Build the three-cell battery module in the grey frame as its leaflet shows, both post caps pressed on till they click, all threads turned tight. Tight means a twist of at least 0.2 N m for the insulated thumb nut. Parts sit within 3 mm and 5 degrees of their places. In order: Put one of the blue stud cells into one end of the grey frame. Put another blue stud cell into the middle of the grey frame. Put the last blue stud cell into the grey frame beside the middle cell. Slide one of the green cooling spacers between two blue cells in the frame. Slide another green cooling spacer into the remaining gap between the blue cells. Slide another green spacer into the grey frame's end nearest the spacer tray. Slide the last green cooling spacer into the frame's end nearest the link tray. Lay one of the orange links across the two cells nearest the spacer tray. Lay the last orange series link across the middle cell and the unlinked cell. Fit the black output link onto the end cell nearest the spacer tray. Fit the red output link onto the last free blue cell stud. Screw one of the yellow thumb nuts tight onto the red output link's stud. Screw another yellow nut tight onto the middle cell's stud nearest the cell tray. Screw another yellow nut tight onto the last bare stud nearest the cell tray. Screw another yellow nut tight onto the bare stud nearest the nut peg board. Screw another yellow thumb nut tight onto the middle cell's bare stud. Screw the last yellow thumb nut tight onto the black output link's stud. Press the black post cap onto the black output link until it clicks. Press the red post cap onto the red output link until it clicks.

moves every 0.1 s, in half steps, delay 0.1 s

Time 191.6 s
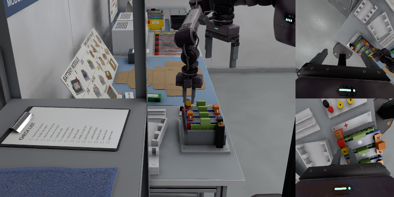C525 R544673606500600501591500459025e563579672 L560601534500600500449500586110e629521506

R502500498500590500507
R502500498500558500500
R502500498498486500500e496494496
R504496498498418500500
R504496500500388500500
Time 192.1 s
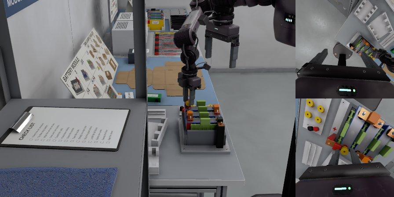C525 R543673606500600500555500417034e564581673 L560601534500600500449500586110e629521506

R504498500500384500500
R504498500500384500500
R504496500500384500500
R502498498500386502500e493490493
R502498498500386502500
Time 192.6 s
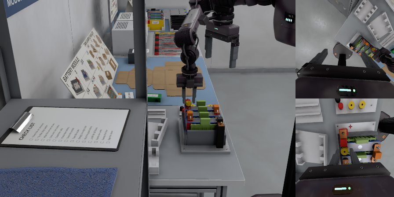C525 R544673606501600500599499511032e563579672 L560601534500600500449500586110e629521506

R504498500500384500500
R504498500500384500500
R502498500500386500500e491486489
R502498500500386500500
R502498500500386500500
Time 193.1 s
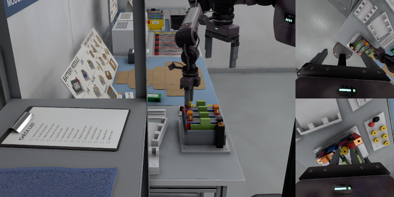C525 R544673606500600501524499597032e562575671 L560601534500600500449500586110e629521506

R504498498500386500500
R502498498500384500500
R502498500498384500500
R504498500498386500500
R502498500500386502500e493486491
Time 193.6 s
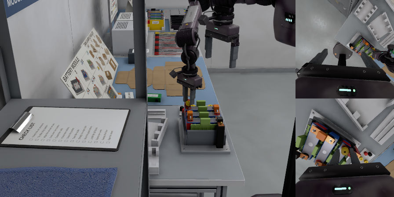C525 R544673606500600500431500572032e561573671 L560601534500600500449500586110e629521506

R502498500500384502500
R502496498500384500500
R504498498500384500500
R504500498500390500483
R504498500500410500500
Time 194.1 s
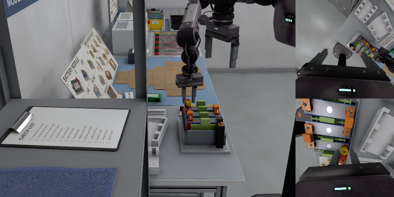C525 R544673606500600500408500460032e560569670 L560601534500600500449500586110e629521506

R502498500500436500500
R502498500500466500500e495492491
hold
hold
R502498500500500500500
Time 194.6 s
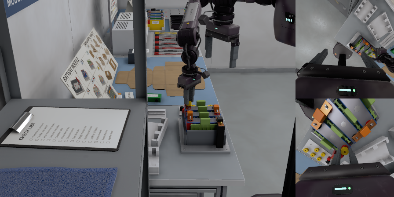C525 R544673606500600499431500427025e560568670 L560601534500600500449500586110e629521506

hold
hold
R502498500502550500500
R502498500502598500500
R502498500500612500500
R502498500500616500500
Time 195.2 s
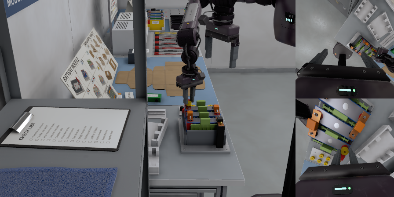C525 R544673606500600500410500457025e560569670 L560601534500600500449500586110e629521506

R502498500500616500500
R504498500500614500500e500508498
R504498500502616500500
R504498500502616500500
R504498498500614500500
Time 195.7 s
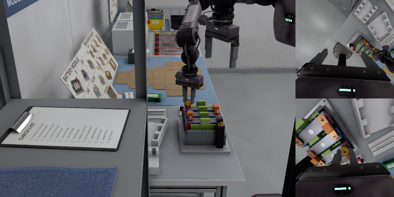C525 R543673606500600500422500562025e561572671 L560601534500600500449500586110e629521506

R504498498500616500500
R504498498500616500500e499506494
R504498498500614500500
R504498498500614500500
R504498498500614500500
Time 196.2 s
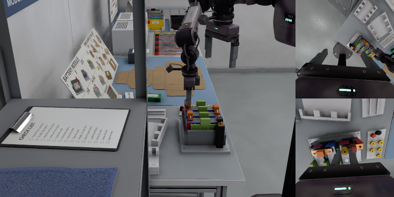C525 R543673607500600500521500598025e562575672 L560601534500600500449500586110e629521506

R504498498500616500500
R504498498500616500500
R504498498500614500500
R504498496500616500500e499506494
R504498496500616500500
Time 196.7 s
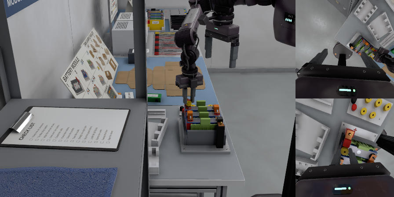C525 R544673607500600500597500525025e563578673 L560601534500600500449500586110e629521506

R502498498500614500500
R502498498500614500500
R502498498500610500510
R502498498498590500507
R502498498498558500500
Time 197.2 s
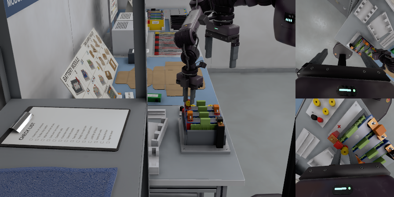C525 R544673607500600500560500420025e565581673 L560601534500600500449500586110e629521506

R502498498500486500500
R502496498500418500500e493490493
R504498500500390500500
R504498500500384500500
R504498500500384500500
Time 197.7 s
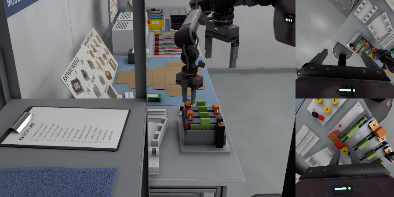C525 R543673606500600500584500446032e564580673 L560601534500600500449500586110e629521506

R502496500500384500500
R502498500500384500500e492486495
R502498498500384500500
R504498498500386500500
R504498498500386500500
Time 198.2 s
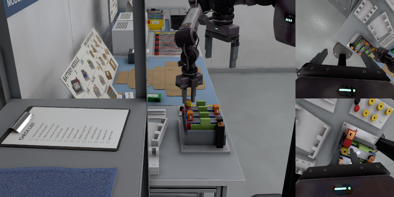C525 R544673606500600500585499553032e562577672 L560601534500600500449500586110e629521506

R502498500500384500500
R502498500500384500500
R504498500500386500500e493486493
R504498500498386500500
R502498498498386500500
